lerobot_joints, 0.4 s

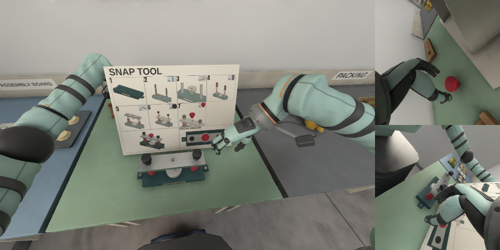R joints 58 79 -24 132 136 -84 0, 383 -169 925, 0 0 -100, 1 100 0, 45, tips 13 11 105, 18 68 105, 3 68 105. L joints 86 34 -39 48 106 -81 -37, 731 122 863, 25 6 -97, -23 97 0, 57, tips 12 -4 105, 18 -74 106, 3 -74 105. Torso joints 139. Base. Camera 221 -14 1242, 64 -13 -76, -15 -99 4
{"right_j1.pos": 57.6, "right_j2.pos": 79.2, "right_j3.pos": -23.8, "right_j4.pos": 132.5, "right_j5.pos": 136.1, "right_j6.pos": -84.2, "right_j7.pos": 0.1, "right_grip.pos": 55, "right_thumb_x.pos": 12.8, "right_thumb_y.pos": 10.7, "right_thumb_z.pos": 104.6, "right_index_x.pos": 17.5, "right_index_y.pos": 67.7, "right_index_z.pos": 105.1, "right_middle_x.pos": 3.4, "right_middle_y.pos": 68.0, "right_middle_z.pos": 104.9, "left_j1.pos": 86.4, "left_j2.pos": 34.3, "left_j3.pos": -39.4, "left_j4.pos": 48.2, "left_j5.pos": 106.0, "left_j6.pos": -80.7, "left_j7.pos": -36.5, "left_grip.pos": 71, "left_thumb_x.pos": 12.3, "left_thumb_y.pos": -4.5, "left_thumb_z.pos": 104.7, "left_index_x.pos": 17.7, "left_index_y.pos": -74.4, "left_index_z.pos": 105.5, "left_middle_x.pos": 3.3, "left_middle_y.pos": -74.5, "left_middle_z.pos": 105.4, "t1.pos": 139.5, "forward.pos": 0.0, "left.pos": 0.0, "turn_left.pos": 0.0}

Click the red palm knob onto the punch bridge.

{"right_j1.pos": 57.6, "right_j2.pos": 79.2, "right_j3.pos": -23.8, "right_j4.pos": 132.4, "right_j5.pos": 136.1, "right_j6.pos": -84.2, "right_j7.pos": 0.1, "right_grip.pos": 55, "right_thumb_x.pos": 13.0, "right_thumb_y.pos": 10.8, "right_thumb_z.pos": 104.6, "right_index_x.pos": 17.3, "right_index_y.pos": 67.8, "right_index_z.pos": 104.8, "right_middle_x.pos": 3.5, "right_middle_y.pos": 68.1, "right_middle_z.pos": 104.9, "left_j1.pos": 84.0, "left_j2.pos": 33.7, "left_j3.pos": -39.3, "left_j4.pos": 48.5, "left_j5.pos": 104.5, "left_j6.pos": -78.4, "left_j7.pos": -38.3, "left_grip.pos": 71, "left_thumb_x.pos": 12.4, "left_thumb_y.pos": -4.3, "left_thumb_z.pos": 104.6, "left_index_x.pos": 17.6, "left_index_y.pos": -74.6, "left_index_z.pos": 105.5, "left_middle_x.pos": 3.3, "left_middle_y.pos": -74.7, "left_middle_z.pos": 105.4, "t1.pos": 139.5, "forward.pos": 0.0, "left.pos": 0.0, "turn_left.pos": 0.0}
